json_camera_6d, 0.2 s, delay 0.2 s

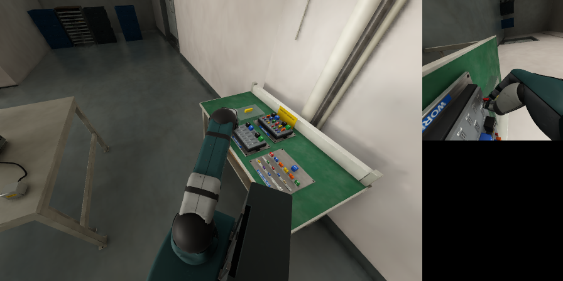R 183 -107 1131, 57 31 76, -38 -72 58, 0, tips 16 36 125, 17 52 126, 7 45 63. Base. Head -68 46. Camera 1618, 0 -69 -72
{"arm": {"position": [0.183, -0.107, 1.131], "rotation": [-0.724, 0.622, 0.298, -0.382, -0.720, 0.579], "gripper": 0.000, "thumb": [0.016, 0.036, 0.125], "index": [0.017, 0.052, 0.126], "middle": [0.007, 0.045, 0.063]}, "base": [0.000, 0.000, 0.000], "head": [-1.184, 0.804]}

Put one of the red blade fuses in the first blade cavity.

{"arm": {"position": [0.184, -0.106, 1.133], "rotation": [-0.716, 0.631, 0.298, -0.390, -0.716, 0.580], "gripper": 0.000, "thumb": [0.018, 0.048, 0.121], "index": [0.018, 0.048, 0.123], "middle": [0.007, 0.045, 0.063]}, "base": [0.000, 0.000, 0.000], "head": [-1.182, 0.804]}
